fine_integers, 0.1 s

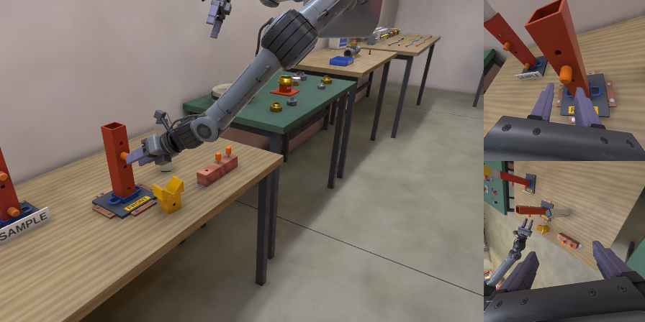R 422 -228 480, 31 53 -79, -10 -81 -58, 94. L 646 321 172, 82 -28 -50, -53 -69 -49, 36. Base. Camera 391 1250 629, -5 -89 -45, -100 6 1
42204,-22756,47990,-25021,2584,-3581,9400,64589,32149,17215,-23380,11597,-14916,3640,0,0,0

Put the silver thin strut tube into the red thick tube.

42202,-22769,47990,-25026,2585,-3585,9400,61904,31773,17640,-24281,10340,-14779,3640,16,-6,-6
